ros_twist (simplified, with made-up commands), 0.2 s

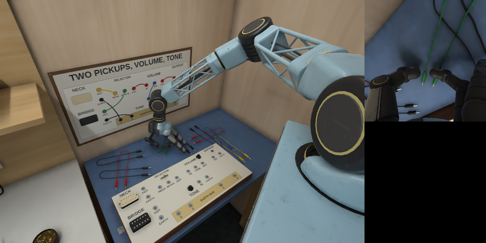R 680 -233 14, 1 0 -100, -89 -46 -1, 19, tips 0 -23 158, 30 123 159, 0 20 160, -30 125 157. Base. Camera 182 341 724, 44 -68 -59, -84 -55 2

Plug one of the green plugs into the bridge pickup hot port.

twist: {linear: {x: -0.001, y: 0.011, z: -0.025}, angular: {x: 0.00, y: 0.00, z: 0.00}}
gripper: {position: 0.020}
thumb: {thumb_x: 0.000, thumb_y: 0.000, thumb_z: 0.000}
index: {index_x: 0.000, index_y: 0.000, index_z: 0.000}
middle: {middle_x: 0.000, middle_y: 0.000, middle_z: 0.000}
ring: {ring_x: 0.000, ring_y: 0.000, ring_z: 0.000}
cmd_vel: {linear: {x: 0.000, y: 0.000}, angular: {z: 0.00}}
